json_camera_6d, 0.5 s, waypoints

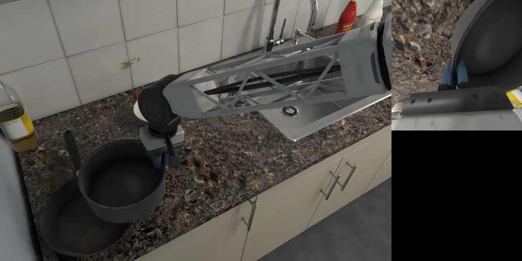R -94 75 817, -15 76 64, -85 23 -47, 8. Camera 761, 1 -71 -71
{"arm": {"position": [-0.094, 0.075, 0.817], "rotation": [0.498, 0.615, -0.611, -0.854, 0.225, -0.469], "gripper": 0.008}}

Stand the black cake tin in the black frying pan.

{"arm": {"position": [-0.184, 0.114, 0.786], "rotation": [0.499, 0.616, -0.610, -0.851, 0.216, -0.479], "gripper": 0.001}}
